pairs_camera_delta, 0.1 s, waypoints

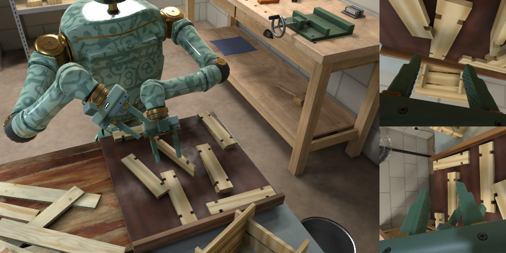R -129 4 938, 79 58 21, -61 79 9, 36. L -66 94 1101, 25 96 -9, 93 -21 29, 57. Base. Camera 856, 0 -79 -61

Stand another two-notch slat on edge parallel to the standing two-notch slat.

R: position x=+2 y=+0 z=+0 rotation rx=-0.4 ry=+0.0 rz=+0.1 | L: position x=+1 y=+0 z=+0 | base forward=-9 left=-14 turn_left=+1.1
